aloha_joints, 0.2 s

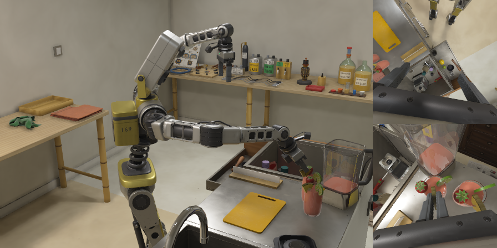R joints 104 58 -113 72 -89 48 16, 624 -428 158, 58 0 -82, 0 -100 0, 8. L joints 150 -9 -128 47 -19 106 -136, 403 -24 467, 0 0 -100, 0 100 0, 110. Torso joints 475. Base. Camera -178 -1889 956, 19 92 -35, 98 -21 -2
[2.626, -0.152, -2.241, 0.825, -0.323, 1.856, -2.366, 1.00, 1.816, 1.015, -1.964, 1.253, -1.550, 0.840, 0.271, 0.07, 0.475, 0.000, 0.000, 0.000]

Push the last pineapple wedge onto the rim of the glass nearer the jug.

[2.625, -0.152, -2.241, 0.824, -0.323, 1.857, -2.366, 1.00, 1.807, 1.015, -1.964, 1.253, -1.552, 0.831, 0.273, 0.07, 0.475, 0.000, 0.000, 0.000]
